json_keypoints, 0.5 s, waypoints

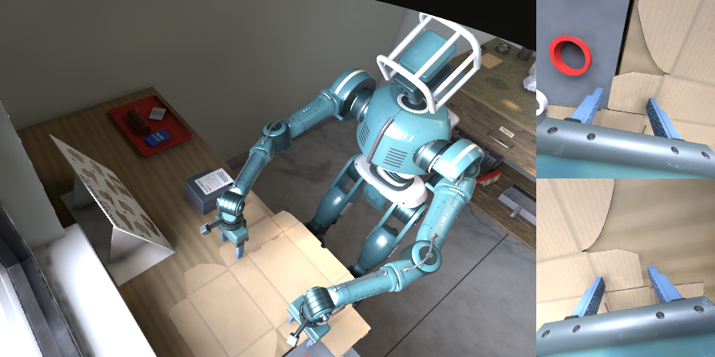R 621 -98 867, -1 7 -100, 1 -100 -7, 70. L 622 238 866, -1 -7 -100, 1 -100 7, 70. Base. Camera 1053 438 1957, -48 -47 -74, -77 62 11
{"right": {"points": [622.1, -106.1, 986.9, 621.0, -53.2, 870.2, 621.6, -143.0, 864.2]}, "left": {"points": [623.3, 245.9, 985.9, 622.5, 192.7, 869.3, 622.1, 282.5, 863.1]}, "base": [0.0, 0.0, 0.000]}

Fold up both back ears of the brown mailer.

{"right": {"points": [621.8, -106.3, 980.8, 620.9, -52.9, 864.2, 621.5, -142.7, 857.9]}, "left": {"points": [622.4, 245.1, 978.9, 621.8, 192.0, 862.3, 621.3, 281.8, 856.1]}, "base": [0.0, -0.3, 0.000]}
